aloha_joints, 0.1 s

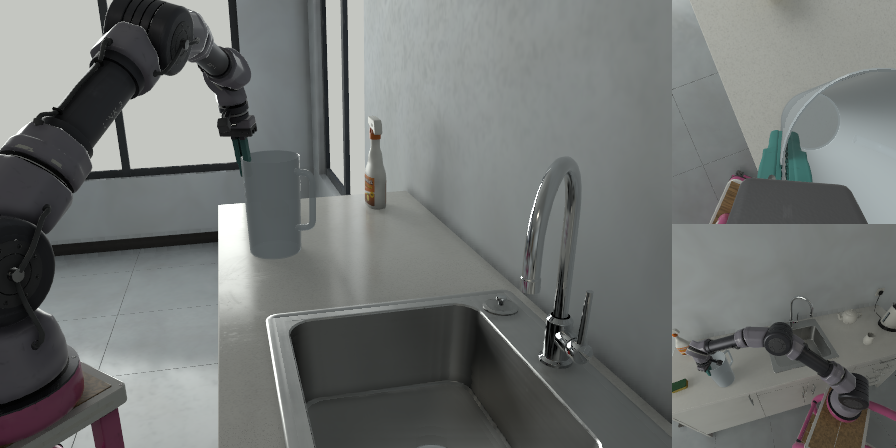R joints -9 50 21 62 -40 70 -8, 958 162 201, 20 5 -98, 33 -94 2, 3. Camera -58 -802 539, 78 54 -33, 56 -83 -2
[-0.164, 0.876, 0.369, 1.075, -0.697, 1.214, -0.145, 0.04]

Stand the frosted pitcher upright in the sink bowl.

[-0.165, 0.876, 0.367, 1.075, -0.699, 1.216, -0.145, 0.00]
